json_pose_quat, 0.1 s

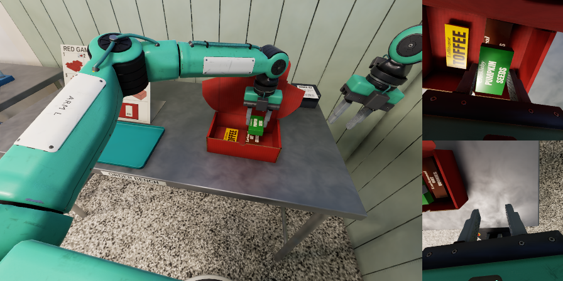R 605 -268 184, 1 21 -98, -3 -98 -21, 43. L 652 -40 110, 0 1 -100, -2 -100 -1, 49. Base. Head 12 44. Camera 136 15 499, 70 15 -70, 21 -98 0
{"right": {"position": [0.605, -0.268, 0.184], "rotation": [0.104, -0.994, 0.013, -0.002], "gripper": 0.043}, "left": {"position": [0.652, -0.040, 0.110], "rotation": [0.003, -1.000, 0.007, 0.000], "gripper": 0.049}, "base": [0.000, 0.000, 0.000], "head": [0.208, 0.768]}

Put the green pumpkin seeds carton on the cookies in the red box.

{"left": {"position": [0.652, -0.040, 0.105], "gripper": 0.047}, "head": [0.209, 0.767]}
